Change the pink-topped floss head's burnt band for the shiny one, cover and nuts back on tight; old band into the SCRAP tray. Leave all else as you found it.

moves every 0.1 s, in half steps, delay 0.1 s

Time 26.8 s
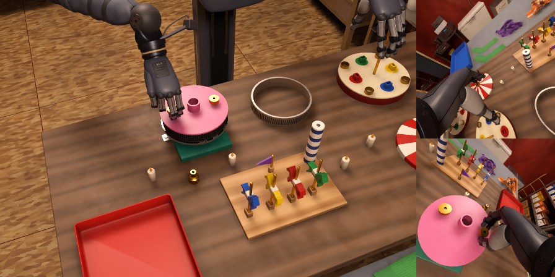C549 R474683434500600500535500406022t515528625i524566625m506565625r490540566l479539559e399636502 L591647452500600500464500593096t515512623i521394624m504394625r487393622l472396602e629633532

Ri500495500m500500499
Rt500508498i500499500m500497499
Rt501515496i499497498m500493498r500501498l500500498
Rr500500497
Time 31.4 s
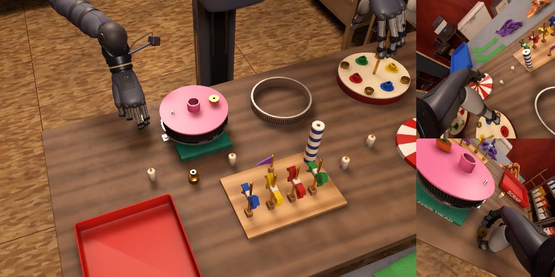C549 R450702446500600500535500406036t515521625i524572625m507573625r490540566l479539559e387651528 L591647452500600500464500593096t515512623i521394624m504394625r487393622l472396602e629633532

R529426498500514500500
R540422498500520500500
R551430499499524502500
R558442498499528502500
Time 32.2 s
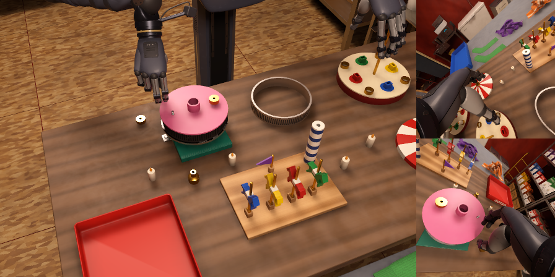C549 R469678445500600500504500400036t515521625i524572625m507572625r490540566l479539559e396638507 L591647452500600500464500593096t515512623i521394624m504394625r487393622l472396602e629633532

R575490499503536499500
R573492498500536500500
R574496496500534500500
R571500497500534500500e594460442
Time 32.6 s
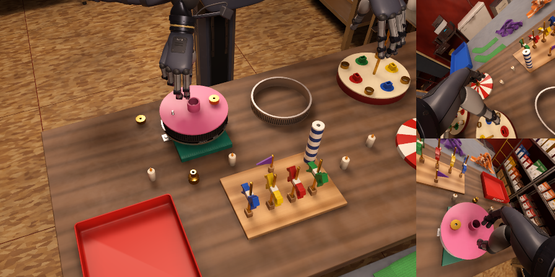C549 R485676445500600500478500403036t515521625i524572625m507572625r490540566l479539559e412626490 L591647452500600500464500593096t515512623i521394624m504394625r487393622l472396602e629633532

R564506498500530500500
R551514499500524500500
R531528499500516500500
R514536498
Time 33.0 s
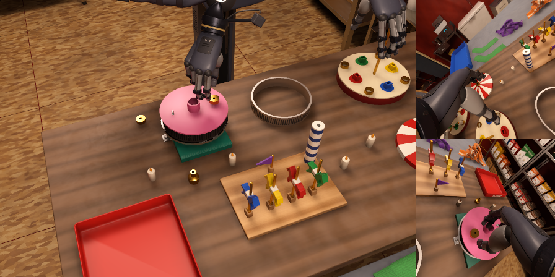C549 R499677444499600500457500410036t515521625i524572625m507572625r490540566l479539559e430620479 L591647452500600500464500593096t515512623i521394624m504394625r487393622l472396602e629633532

R504534500501502498500
R500522500
R499510502
hold
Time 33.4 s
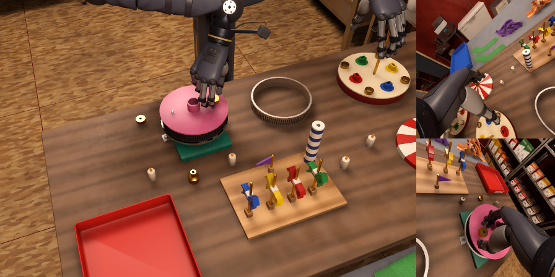C549 R501684444500600501454501411036t515521625i524572625m507572625r490540566l479539559e433623477 L591647452500600500464500593096t515512623i521394624m504394625r487393622l472396602e629633532

hold
R500500500t500505500i500497500m500496500
Rt500512500i500489500m500488500
Rt500512500i500489500m500488500
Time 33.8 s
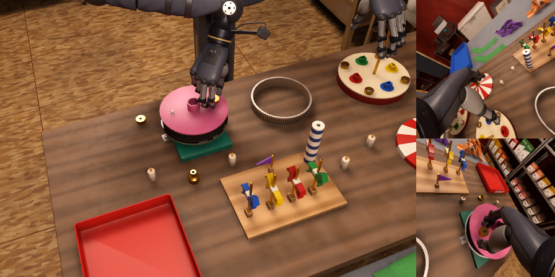C549 R501684444500600501454501411031t515524625i524570625m507570625r490540566l479539559e433623477 L591647452500600500464500593096t515512623i521394624m504394625r487393622l472396602e629633532

Rt500503499i500499500m500498499
Rt501513496i499497499m499495497r500500498l500501499
Rt503525490i498491496m499489494r500500497l500500498
Rt504532486i498485494m499485493l501500497
Rt503530487i498486495r500500497l501501497
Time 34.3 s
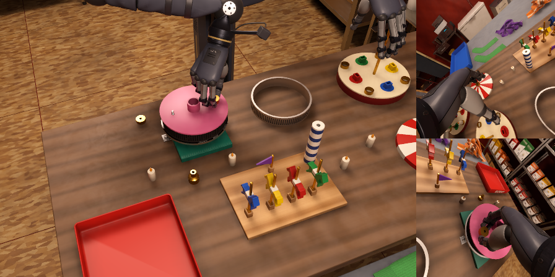C549 R501684444500600501454501411019t515531624i524565625m506565625r490540564l479539558e433623477 L591647452500600500464500593096t515512623i521394624m504394625r487393622l472396602e629633532

R498498499t502527489m499485494r500500497
Rt501522492i498489497m500488496l500500498
Rt501526490i498488496m500487495r500500497l500500498
Rt501526490l500500498
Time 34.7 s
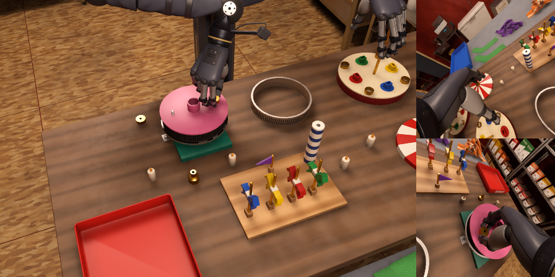C549 R501684444500600501454501411017t516531624i524564625m506564625r490540561l479540555e433623477 L591647452500600500464500593096t515512623i521394624m504394625r487393622l472396602e629633532

R498498499500490500500t500521492i498490497m500489495r500501497l500501498
R498498499500476500500t501525491i498489497m499488495l500501498
R498498499498462499500t501528489i498487496m499486494r500501498e466500517
R500498500498452499500t501531487i498485495m499485494r500501499l500501499
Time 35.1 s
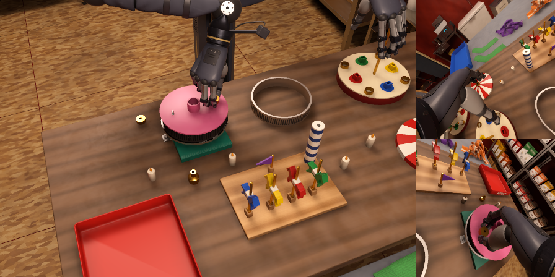C549 R501684444500600501461501408018t517531624i523564625m506564625r490541558l478541552e431623478 L591647452500600500464500593096t515512623i521394624m504394625r487393622l472396602e629633532

R500498500500448500500t500532486m500487494l500501499
R503498499500446500500i498484494r500501499
R504498500498446499500r500501499
R504498500499446497500
